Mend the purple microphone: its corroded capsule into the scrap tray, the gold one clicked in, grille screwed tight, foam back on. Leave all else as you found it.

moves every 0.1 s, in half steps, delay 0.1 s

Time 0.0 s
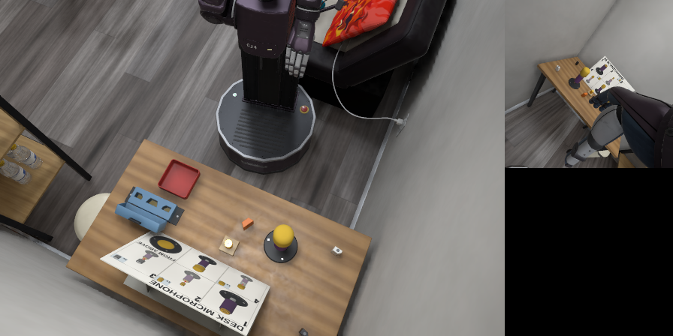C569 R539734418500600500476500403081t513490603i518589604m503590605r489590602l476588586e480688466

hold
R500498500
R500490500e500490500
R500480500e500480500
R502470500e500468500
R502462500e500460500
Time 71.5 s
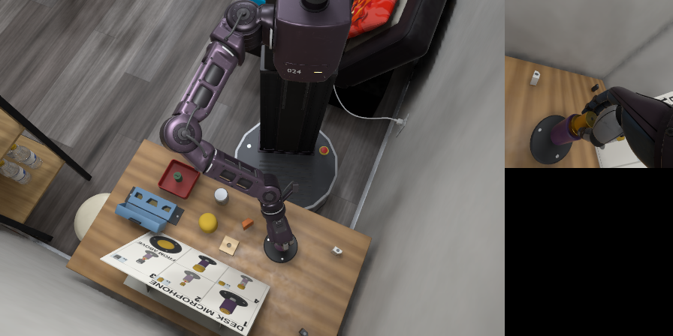C569 R525790306500600500536500407018t512524604i521555605m504555605r491536547l481535542e462713351

R503498503i498489497
Rt502521493
hold
hold
R503498501
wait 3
Rt502515495i498492498m500493498
R503496501t500505499i500498499m500498499
R503494501t500499500i500501500m500501500
Rt500497500i500503500m500503500
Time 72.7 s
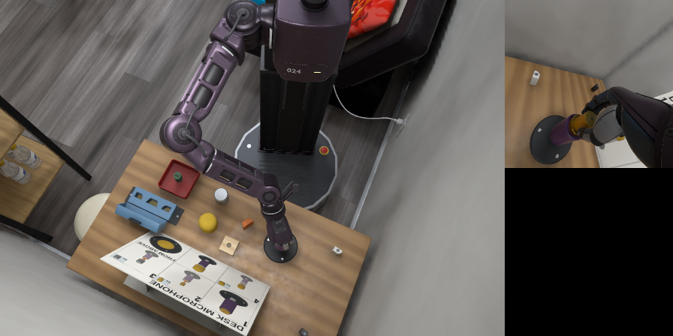C569 R525789306500600500536500407020t512524604i521556605m505556605r491536547l481535542e462713351

Rt500494500i500505500m500505500
Rt501481499i500517500m500518500r500498502l500500501
Rt501479500i500519500m500518500r500498505l501499504
Rt501485500i499514500r500499504
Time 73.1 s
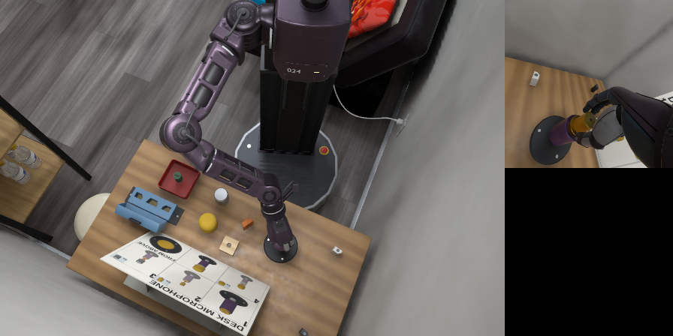C569 R526789306500600500536500407042t512512605i521567606m505567605r491535548l481535543e462712351

Rl501499505
Rt500499500r500500502l500499503
Rl500499503
Rr500500502
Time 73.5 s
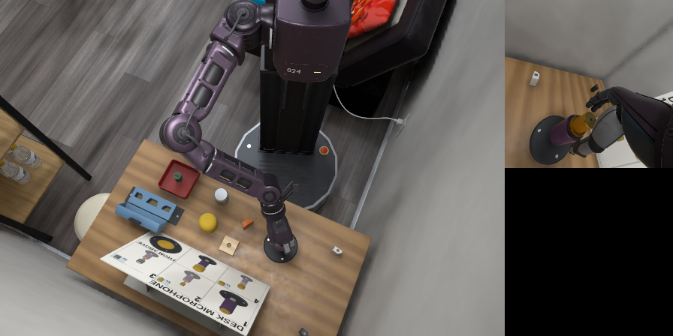C569 R525789306500600500536500407062t513502605i520576606m505576605r491534552l482533548e462712351

hold
Rr500500502
R501492502
R501470502r500500502
R501448504
R497436508
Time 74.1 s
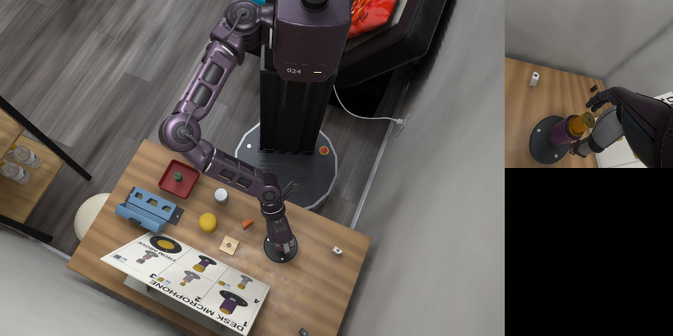C569 R525787306500600500536500407062t513502605i520576606m505576605r491534555l482533550e462711351

R483438517
R457460538
R430484557503506501500
R413496573504526500500
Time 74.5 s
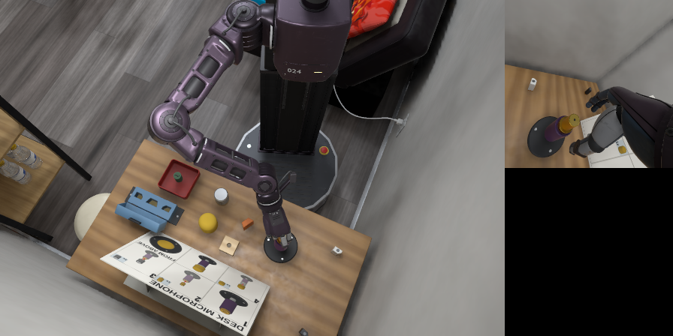C569 R521776309500600499536499407062t513502605i520576606m505576605r491534556l482533550e455703354

R406498578509550501500
R403500581516578502500e448506555
R404502578520600501500e464496540
R409510574521612498500e481484523
